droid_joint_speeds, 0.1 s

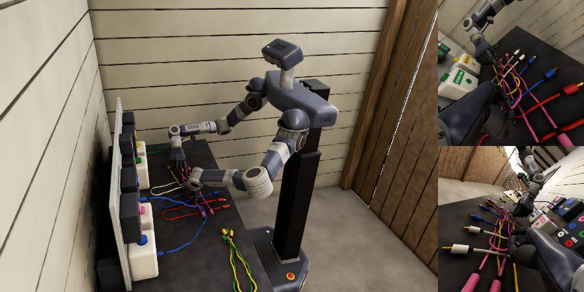R joints 44 45 -60 62 93 -85 -88, 499 -150 37, -1 31 -95, -1 95 31, 0, tips 33 78 94, 29 110 121, 6 41 64, -10 38 59, -22 37 54. L joints 40 79 -111 83 113 -41 -56, 475 79 41, 1 0 -100, -11 99 0, 0, tips 18 -40 106, 19 -55 107, 6 -45 63, -10 -43 56, -22 -41 51. Torso joints 606. Base. Camera 653 1220 1014, -22 -83 -51, -97 24 2

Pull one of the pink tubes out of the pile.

[-0.13, -0.14, -0.03, 0.05, -0.10, 0.19, 0.05, 1.00, 0.000, 0.000, 0.000, 0.000, 0.000, 0.000, 0.000, 0.000, 0.000, 0.000, 0.000, 0.000, 0.000, 0.000, 0.000, 0.00, -0.01, 0.00, 0.00, 0.00, 0.00, -0.01, 1.00, 0.000, 0.000, 0.000, 0.000, 0.000, 0.000, 0.000, 0.000, 0.000, 0.000, 0.000, 0.000, 0.000, 0.000, 0.000, 0.002, 0.000, 0.000, 0.00]
